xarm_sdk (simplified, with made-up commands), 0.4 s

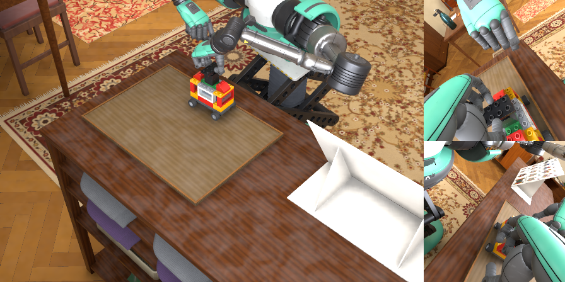R 368 -19 983, 1 0 -100, -26 97 0, 22, tips 16 21 107, 17 72 108, 7 44 74, -10 40 66, -21 39 59. L 427 129 977, -5 -1 -100, -25 97 1, 16, tips 17 -25 107, 17 -67 108, 6 -45 63, -10 -42 56, -22 -41 51. Base. Camera 1163 1217 1969, -40 -59 -70, -82 57 -1
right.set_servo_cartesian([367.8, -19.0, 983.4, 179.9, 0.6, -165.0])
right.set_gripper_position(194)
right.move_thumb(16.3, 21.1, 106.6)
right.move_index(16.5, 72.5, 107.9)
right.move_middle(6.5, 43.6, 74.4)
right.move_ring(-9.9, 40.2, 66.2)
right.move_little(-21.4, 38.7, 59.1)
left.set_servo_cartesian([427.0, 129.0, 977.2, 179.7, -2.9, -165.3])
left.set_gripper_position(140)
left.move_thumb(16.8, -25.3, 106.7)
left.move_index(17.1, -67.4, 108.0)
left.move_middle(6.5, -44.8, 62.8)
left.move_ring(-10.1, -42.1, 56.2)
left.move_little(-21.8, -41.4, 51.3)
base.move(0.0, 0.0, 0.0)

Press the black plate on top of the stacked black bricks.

right.set_servo_cartesian([367.5, -19.1, 983.6, 179.9, 0.6, -165.0])
right.set_gripper_position(195)
right.move_thumb(16.1, 21.4, 106.6)
right.move_index(16.1, 71.7, 107.8)
right.move_middle(6.5, 43.6, 74.1)
right.move_ring(-10.0, 40.2, 65.4)
right.move_little(-21.2, 38.6, 58.7)
left.set_servo_cartesian([427.3, 129.1, 970.7, 179.6, -2.9, -165.2])
left.set_gripper_position(4)
left.move_thumb(16.9, -30.6, 104.5)
left.move_index(18.2, -61.1, 105.8)
left.move_middle(6.5, -44.8, 62.7)
left.move_ring(-10.6, -41.6, 56.6)
left.move_little(-21.2, -40.5, 52.0)
base.move(0.1, 0.0, 0.0)
